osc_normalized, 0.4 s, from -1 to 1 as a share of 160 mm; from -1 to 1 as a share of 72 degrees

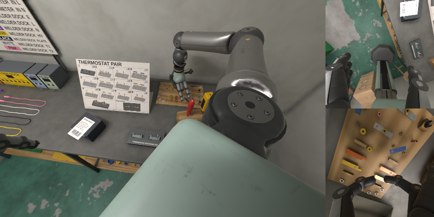R 411 -612 72, -3 2 -100, -90 43 4, 16, tips 0 -18 129, 23 102 129, 0 16 131, -23 101 131. L 398 101 403, 0 0 -100, 0 -100 0, 126, tips 0 76 145, 23 -74 147, 0 -74 147, -23 -74 147. Base. Head -52 52. Camera 100 -62 676, 38 -48 -79, -79 -62 0

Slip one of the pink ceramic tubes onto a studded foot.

[-0.304, -0.538, -0.035, -0.002, 0.004, 0.235, 0.75, 0.000, 0.000, 0.000, 0.000, 0.000, 0.000, 0.000, 0.000, 0.000, 0.000, 0.000, 0.000, -0.002, 0.000, 0.001, 0.000, 0.000, 0.000, -1.00, 0.000, 0.000, 0.000, 0.000, 0.000, 0.000, 0.000, 0.000, 0.000, 0.000, 0.000, 0.000, 0.000, 0.000, 0.000, 0.000, 0.000]
